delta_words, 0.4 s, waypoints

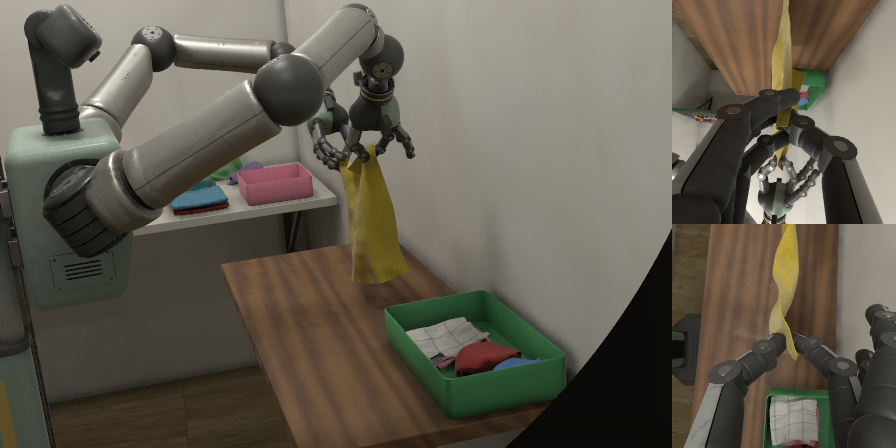R 28 355 1706, -15 82 55, 93 -7 35, 0, tips 0 -6 146, 23 78 145, 0 8 148, -23 78 145. L -30 407 1910, 18 72 -67, 97 0 26, 0, tips 0 4 146, 23 4 145, 0 -12 148, -23 2 145. Base. Camera 686, -3 27 96, 100 9 0

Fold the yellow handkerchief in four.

R right 6 down 16 near 1 tipaway 1 ccw 1 open 1t500510495i500500500m500483492r500500500 L up 8 away 4 tipaway 7 ccw 1 tipleft 2 open 1t500489495i500499500m500511497r500500500 B500500500
